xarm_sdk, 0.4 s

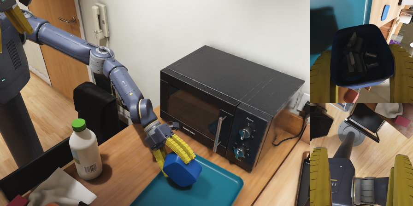R 311 -191 1398, 0 0 -100, -11 -99 0, 110. L 844 -265 1014, 67 -55 -50, 56 -8 83, 90. Camera 861 -839 1738, -14 78 -62, 99 17 -1
right.set_servo_cartesian([311.5, -190.9, 1397.9, -179.9, 0.1, -6.5])
right.set_gripper_position(849)
left.set_servo_cartesian([844.3, -265.0, 1014.1, 121.2, 14.8, 59.3])
left.set_gripper_position(697)

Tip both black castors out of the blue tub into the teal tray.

right.set_servo_cartesian([311.4, -190.9, 1397.9, -179.9, 0.1, -6.5])
left.set_servo_cartesian([859.0, -251.2, 1028.1, 125.2, 29.7, 70.2])
left.set_gripper_position(661)
